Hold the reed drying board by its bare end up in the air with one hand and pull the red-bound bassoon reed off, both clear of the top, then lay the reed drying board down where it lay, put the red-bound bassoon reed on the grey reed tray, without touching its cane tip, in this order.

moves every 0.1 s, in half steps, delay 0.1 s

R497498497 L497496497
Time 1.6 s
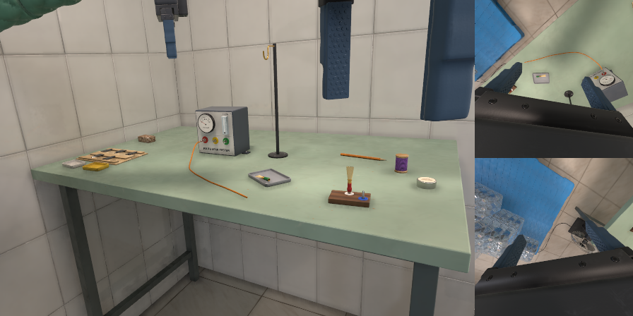C516 R525510305500600500483500598110e519473180 L465496450500600500482500598110e341467459

R501500510499502498500 L508500498
R504506532499506498497 L524508497499498502492
R507514558501508496500 L543516497495496504500e553458494
R509520577500510494495 L558520497493496504492e564428483
R511520584500514494500 L565520493493496504500e575408471
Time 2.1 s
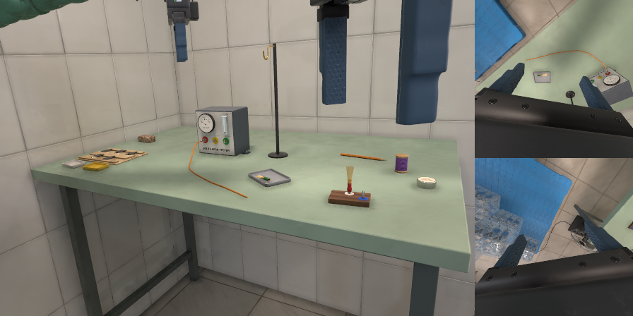C516 R527513317503600500488501599105e522473192 L474500450497600497480503598094e349458458

R509520591500514494500 L571522493493494504500e589412469
R510522593500514494497 L577524491493494504492e600442480
R511524597500514492500 L579526493493494504500e608466490
R511524599500516492497 L580526494493494504492
R511522599501516491500 L580526494491494505500
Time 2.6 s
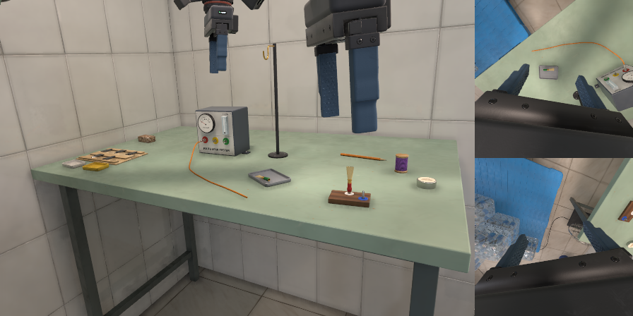C516 R531520340507600498501502600099e524471213 L493507449492599490475507597078e367444453

R511524597501514491497 L582526494491494505492
R513524596501514491500e490506612 L581526492493494504500
R511526597500514492500 L581524492493494504491
R513526596500514492500 L579524493493492504500
R512528595502516493495 L580526494493492504492
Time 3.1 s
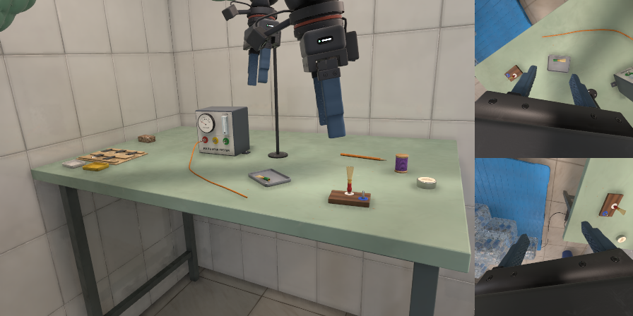C516 R535528370514599495516503599096e521472246 L517516448486597481468513594061e399441448

R512528595502516493500 L581524492491494505500
R513532592500514492497 L581524492491494505492e611548493
R514536594500514492500 L581526492493494504500e609564500
R516540593501514491500 L580528496493494504492
R517542589501514491500 L582524494491494505500e615558480
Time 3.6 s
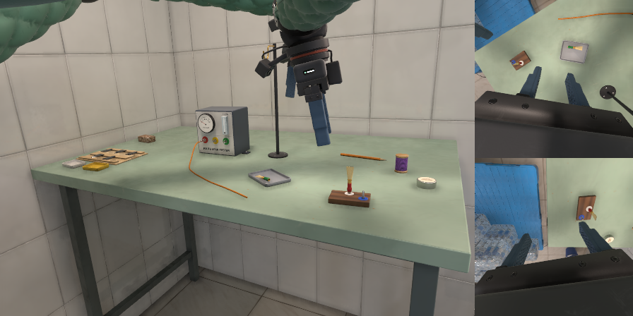C516 R540538397519598492530502595088e514479275 L540524447482595473462519591037e425450445

R518546578501514491495 L575522492493494504492e607564480
R516552574500514492500 L569522492493494504500e605562474
R516548558500512494497 L559518495495494504492
R512544540501506496500e464570574 L548512494497496503500
R511530522503504495500e480576552 L531506493498498501500
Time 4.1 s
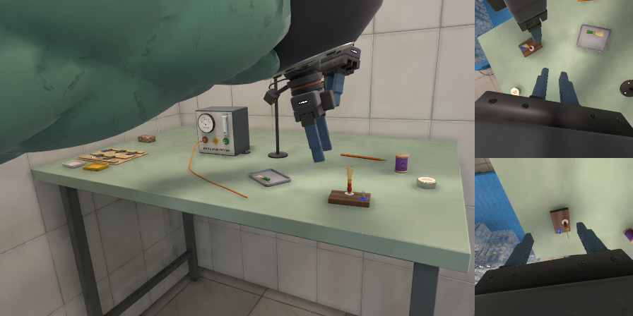C516 R545552415523597489541501591080e504490296 L558531447479592466457522588021e445460439

R504514505 L511500495
L499496498500500500500
R497494497
hold
hold
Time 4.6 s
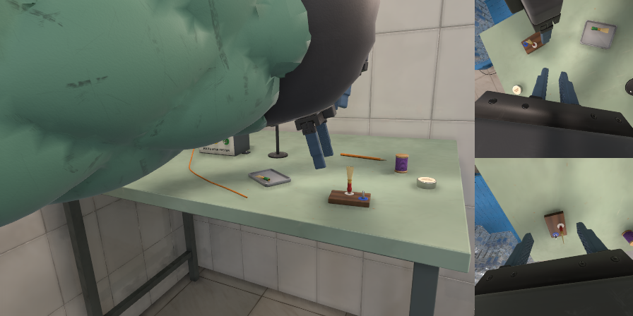C516 R545554416524597490541500591080e504495297 L560531446479591466457523587021e447461438

L499496496
R496496495 L496494495
R496494495
L495492497
hold
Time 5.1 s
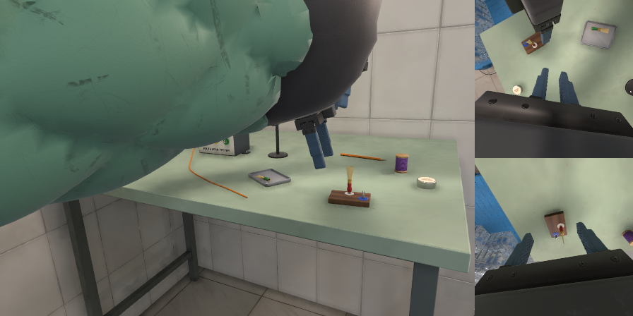C516 R545554416524597490541500591080e504495297 L560531446479591466457523587021e447461438

hold
R505520494
R510544493498500501496
R514558492
R513560494500498500492
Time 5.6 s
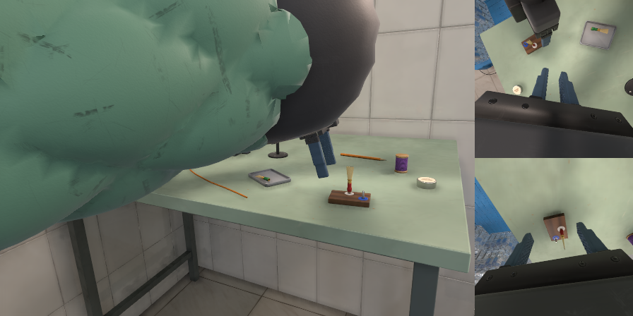C516 R547560415524597489542501591076e504497297 L560531446479591466457523587021e447461438

R512552492
R508542491500500500496
R506530494
R503520495
R501508496
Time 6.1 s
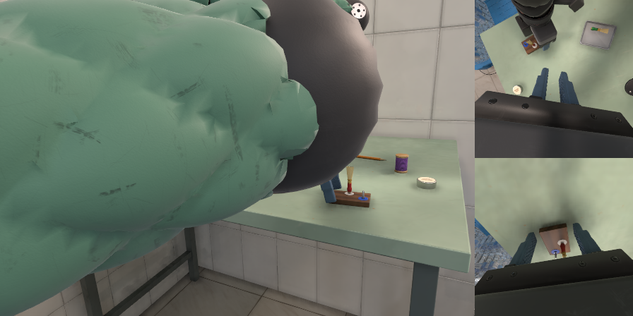C516 R550574414523597489541501591068e505506298 L560531446479591466457523587021e447461438

hold
hold
R497496497502500499460
R497496497502500499460
R499496496500500500460
R498496499500500500460
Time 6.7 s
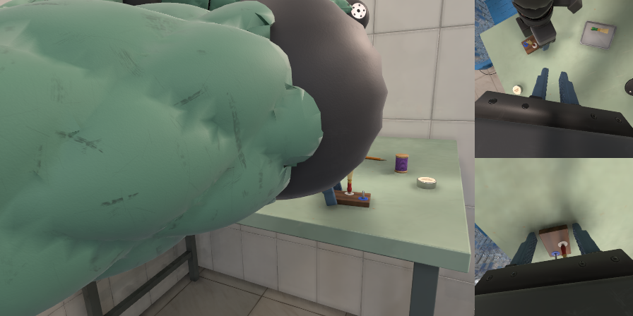C516 R550574414524597489541500591049e506506297 L560531446479591466457523587021e447461438

R498498499500500500490
R497498497500500500490
R499496496500500500490
hold
hold
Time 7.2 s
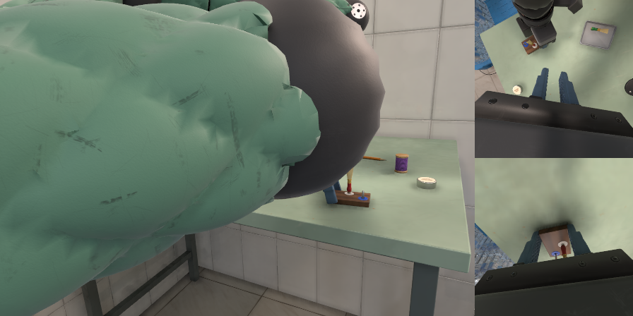C516 R550574414524597489541500591049e505506297 L560531446479591466457523587021e447461438

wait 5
R496496495
hold
hold
hold
R497480497499498498500 L496500489498498501500
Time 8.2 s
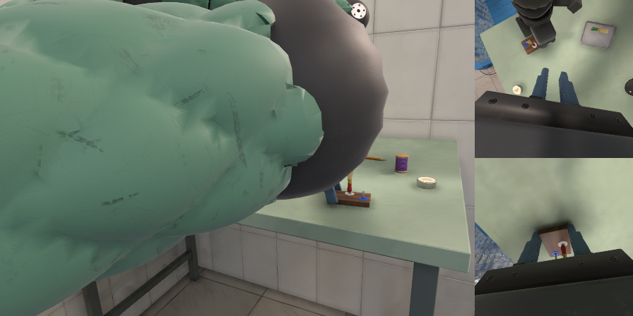C516 R550574414524597489541500591049e506506297 L560531446479591466457523587021e447461438

R499464496500494494500 L495504478495496504500
R501462496498488488500 L493506471494496506500
R501472496497482482500 L493508464494494506500
R503476495497478478500 L492512461494494506500
R503474495496476474500 L491514457492492507500
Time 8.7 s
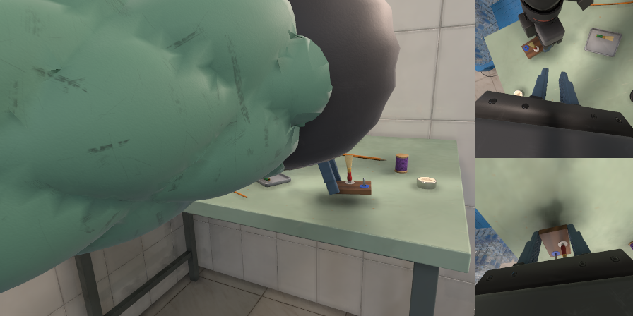C516 R551567414535593491531498595049e507498294 L559533440476589461452525584021e447462439

R500472494496476474500 L491514450488492508500e522540504
R498474492496476474500 L491516449488492508500e520550511
R498474492497474476500 L492518452488492510500e523548506
R497476490495476476500 L492514454490492509500
R495478489497476476500 L493512456492492507500
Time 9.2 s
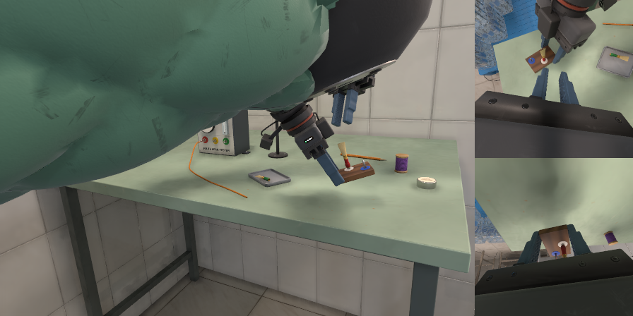C516 R551561413557582498507497600049e508488289 L557539428472582450444529578021e447467442

R492480488497478478500 L493506462491494505500
R495482489497482482500 L493506471493496504500
R495488491498486486500 L495506476495496504500
R496494495 L495502485
R497496497499498498500 L498498494498498501500
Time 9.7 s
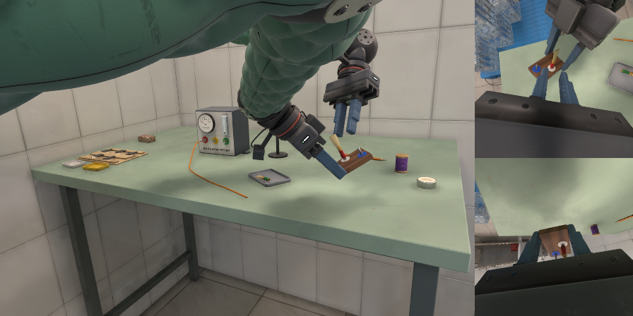C516 R550558411569572506491500600049e509481285 L556541420471578444440530574021e447469442

R498496499
L498496499
hold
hold
L497496497
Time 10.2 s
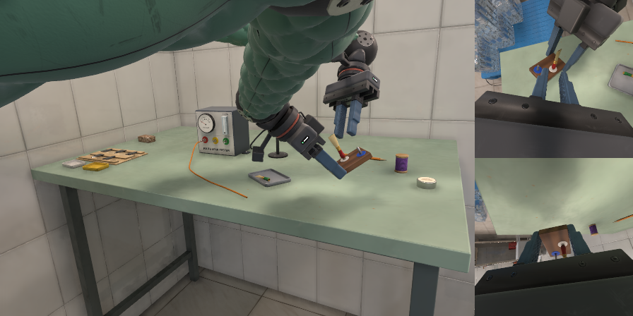C516 R550558411570571507490500599049e509481285 L556542419472577443439531573021e447469443

hold
L497496497
hold
R499496496
hold
L496502493
L491514484501500502500
L487524477
L486528475
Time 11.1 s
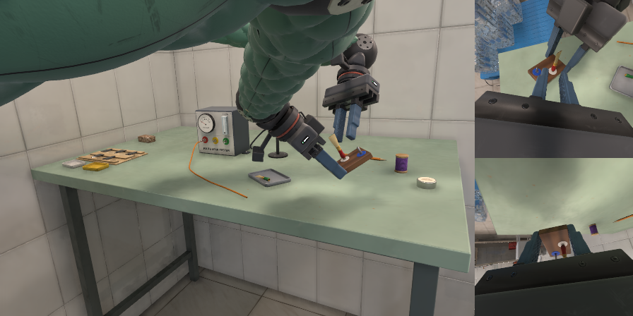C516 R550558410570571507490500599049e509481285 L554545417471577444439530573021e446470443

L487526477
L488518481
L492508488498500501500
hold
hold
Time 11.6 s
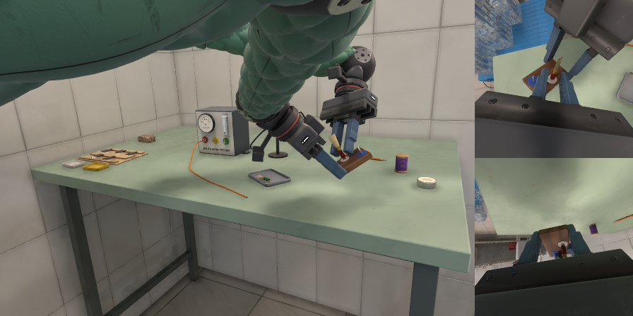C516 R550558411570571507490500599049e509481285 L552550413471577443439531573021e445471444

hold
L499496496502500499494
hold
hold
L498496499500500500495
hold
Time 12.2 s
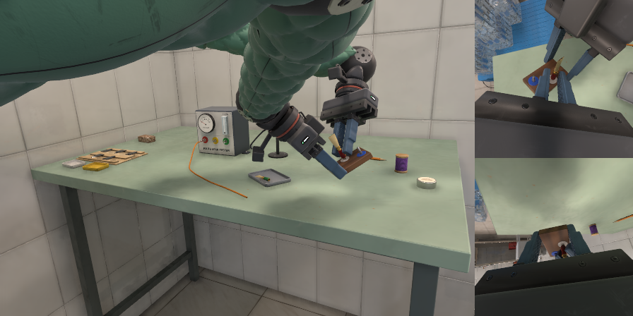C516 R550558410570571507490500599049e509481285 L553550413471577443439530573010e446471444

L498496499500500500497
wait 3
L497496497500500500497
hold
hold
L495492497
L493490498
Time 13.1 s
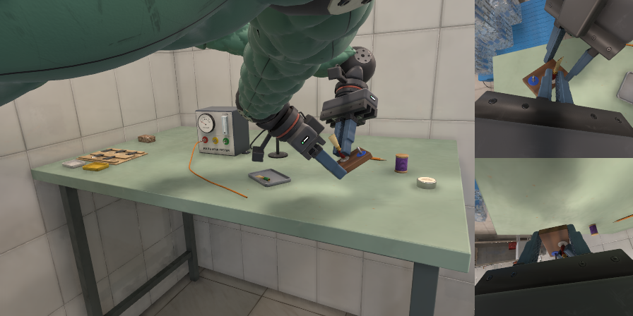C516 R550558411570571507490500599049e509481285 L552550413471577443439531573009e445471444

L491484497
L489480497
L489478497
L491482497
R498496499 L493488498
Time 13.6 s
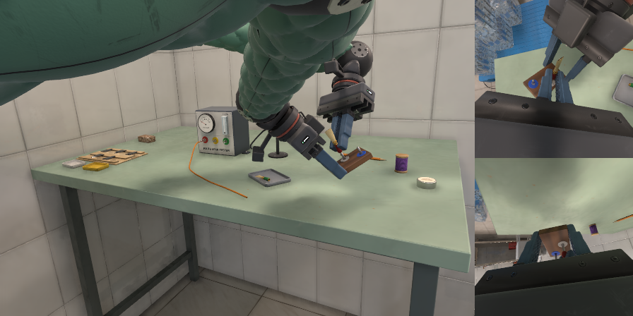C516 R550558410570571507490500600049e509481285 L551547413471577443439531573009e443469445

hold
hold
L499496496
hold
hold
L510488514
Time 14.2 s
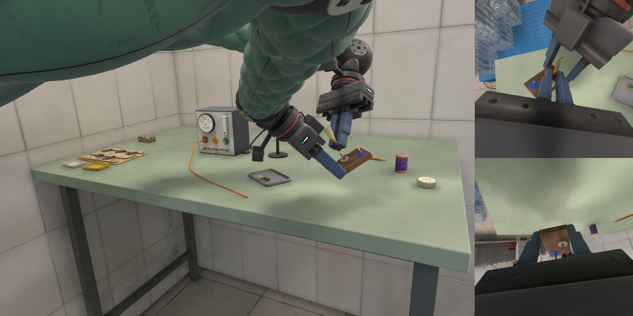C516 R550558411570571507490500599049e509481285 L550546413471577443439531573009e443469445

L523480528502502499500
R499498498501504502500 L529478533503508491500
R500502500502508506500 L526480532505516482500
R501504502503512510500 L521482533506520477500
R501506504503514516500 L521482535507522475500
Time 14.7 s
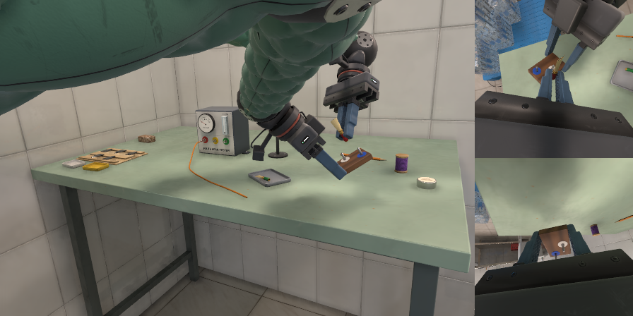C516 R550558411568573505494499600049e508483286 L557542421473580447447534578009e446469443

R501510504504518520500 L520482538508522472500
R503512503505522522500 L518484538508522472500
R501516504503526524500 L515484541506522473500
R499516502503526524500 L512484540506522473500
R497518503505524524500 L510484541506522473500
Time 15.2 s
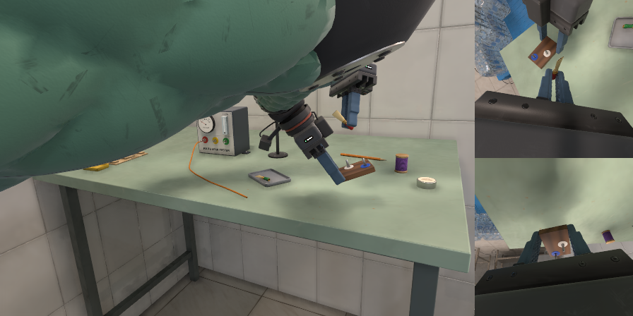C516 R551563413552586495514497599049e507492292 L562539432484589457474539589009e444469444

R498516501505524524500 L511482543508522472500
R496518499505524524500 L511482543508522472500
R494516500505524524500 L510484541506524473500
R494518500504518520500 L510484539507522475500
R496520499502514514500 L509486537508518477500
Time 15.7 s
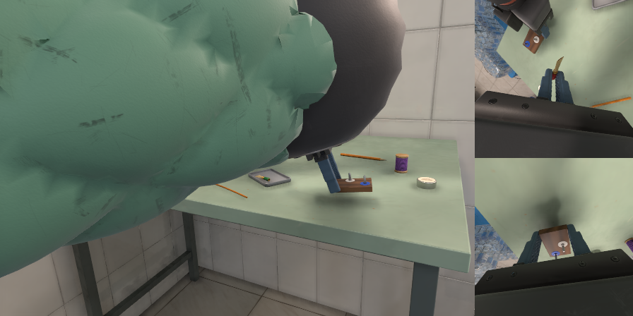C516 R551568414529595490537499593049e506502296 L566535444499593464504536593009e439470448

R497524497500508508500 L507486529506516479500
R497522497 L505488522504512484500
R497512497 L502492508502506493500
L500496500501502498500
hold
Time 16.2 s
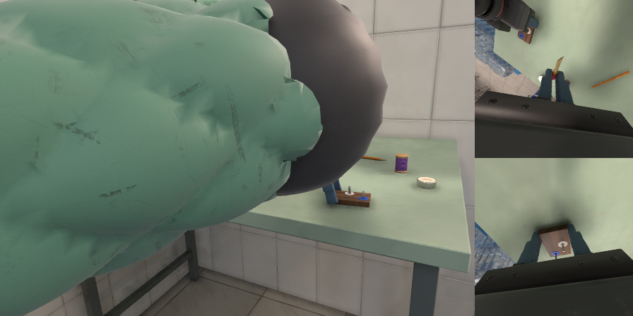C516 R550574414524596489541500591049e506505297 L568534451508594467518532593009e437471449

hold
R499498498500500500519
hold
hold
R497496497
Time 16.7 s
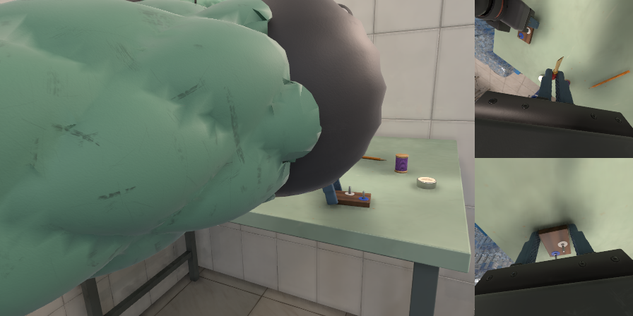C516 R551574414524596489541500591068e506506297 L568534451508594467519531593009e437471449

R493482498 L486500494501504498500
R490460501 L469508488502510493500
R482436501 L450516486500518487500
R471414501 L433524481501524483500
R462408484 L425530479502528479500
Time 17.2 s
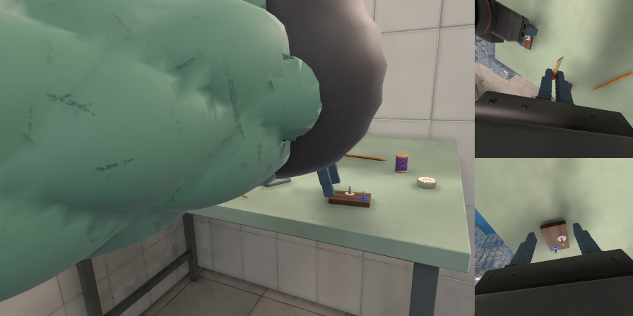C516 R549567415524596489541500591068e505501297 L563536449510594467527529592009e429472454

R452418458 L422534476502530479500e424522534
R447436435 L420536476502532479500e428524530
R444452419 L418538477504532478500
R446468420501502502500 L418542485504532478500
R452478433 L420546493501532477500
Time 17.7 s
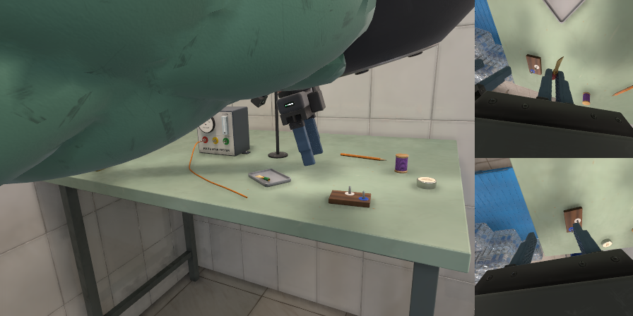C516 R534547401525596490541499591068e514486278 L540548443521591465559517579009e399483467

R466484452 L426550506501532477500
R485492477 L436552517502530480500
L453548525501526483500e463536509
L472536525500520487500e482516503
L485520519501512491500e496508501
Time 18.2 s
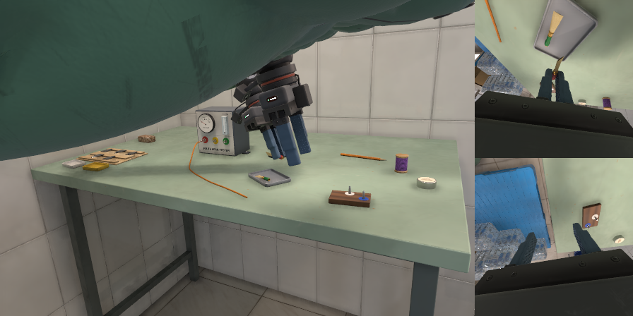C516 R529545394524596489541500591068e516484272 L524562448528587459580502560009e382497471

R498496494 L492506507
hold
hold
hold
hold
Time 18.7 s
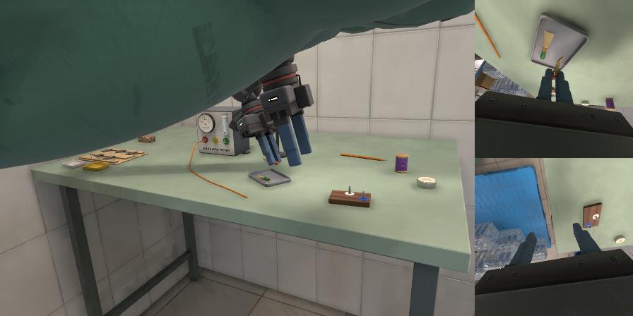C516 R529545393524597489541500591068e516484272 L523564449529587459582500557009e381498472

hold
R499498498 L501494498
hold
L499496498
R499496498
hold
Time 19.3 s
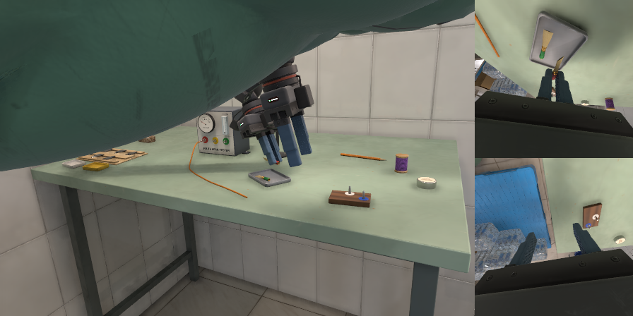C516 R529545393524597489542500591068e516484272 L523564450529587459582500557009e381497472

L497498497
L496510495
L496524495
L497530497
L497526497
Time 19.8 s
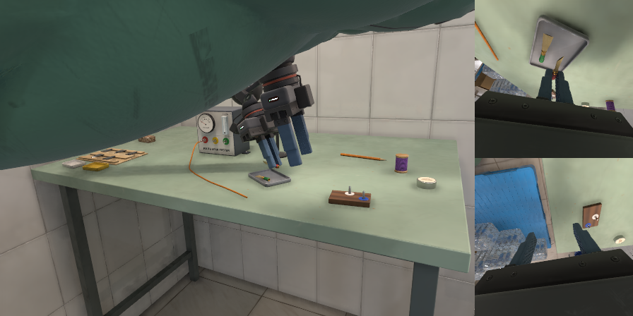C516 R529545393524597489542500591068e516484272 L523568449529587459582500557009e382498472

L497518497
L499510496e522490497
L498504499e524486497
L498498499
hold
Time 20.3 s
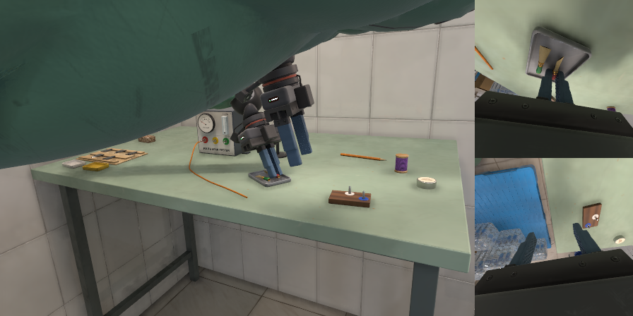C516 R529545393524597489542500591068e516484272 L523572449529587459582500557009e383497471

hold
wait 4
L495496497500502500509
hold
hold
hold
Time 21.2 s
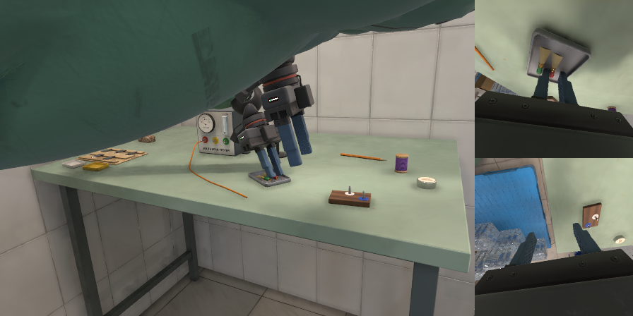C516 R529545393524597489542500591068e516484272 L523573449528587459582500557018e382497471

L499486496
L499470496
L495454497
L491440499
L480432498
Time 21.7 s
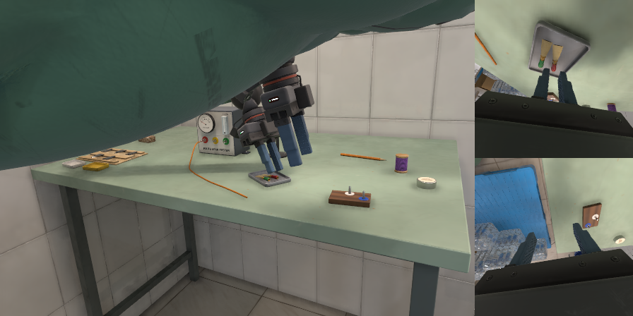C516 R529545393524597489542500591068e516484272 L522566449528587459582500557018e380496471

L469428495
L465434494
L467444495
L472452496500500500523
L478464496
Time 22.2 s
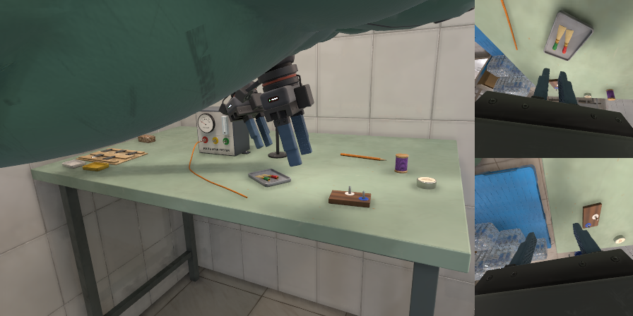C516 R529545393524597489542500591068e516484272 L516551449529587459582500557018e373499472

L486476496
L493488496
hold
L497496497
hold
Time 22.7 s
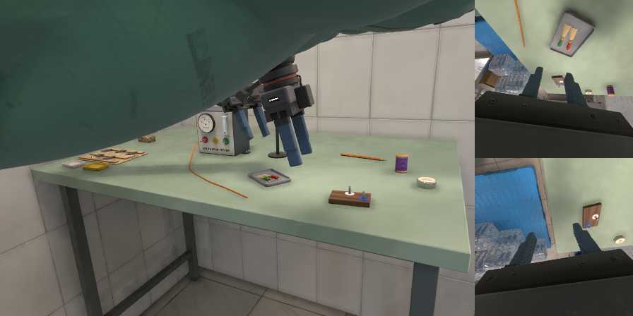C516 R529545393524597489542500591068e516484272 L513546449529587459582500557041e370501472

hold
hold
hold
hold
L498496499
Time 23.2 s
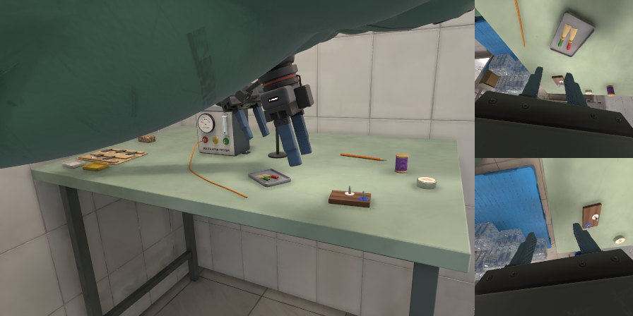C516 R529545394524597489541500591068e516484272 L513546449529587459582500557041e370501472

hold
hold
hold
hold
hold
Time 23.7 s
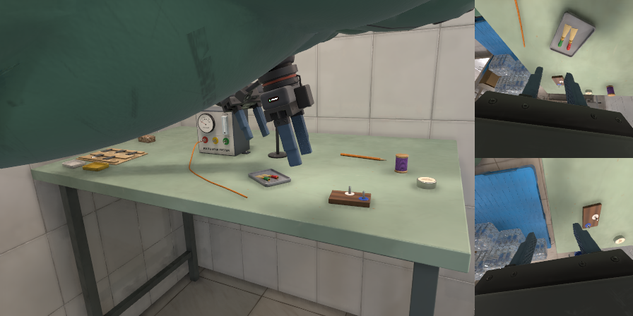C516 R529545394524597489541500591068e516484272 L513546449529587459582500557041e370501472

done
